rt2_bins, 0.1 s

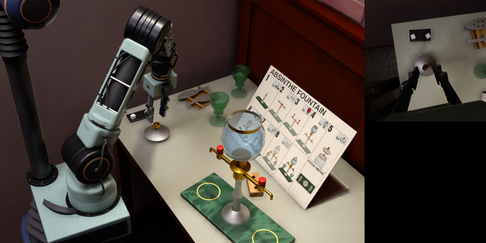R 349 335 93, -4 17 -98, 97 26 0, 41. Base. Camera -152 -1002 1222, 32 71 -63, 91 -41 0

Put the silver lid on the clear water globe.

0 128 127 123 128 128 128 179 128 128 128
